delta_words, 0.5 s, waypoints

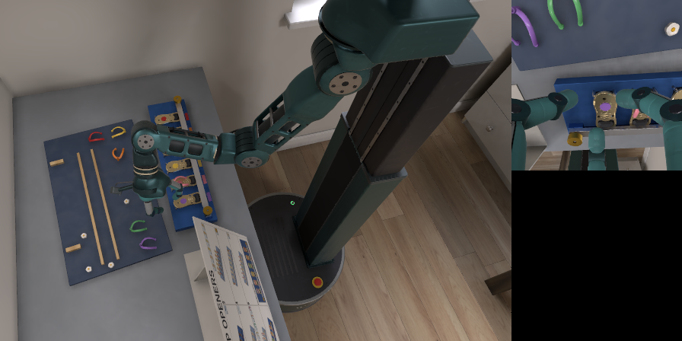R -176 1035 476, 18 98 5, 27 -10 96, 46, tips 0 -31 152, 27 16 152, -27 16 152. Base. Camera 1135, 7 87 49, 100 -9 0

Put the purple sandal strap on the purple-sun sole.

R left 33 down 23 near 98 cw 4 open 1t500500500i500500500m500500500 B500500500
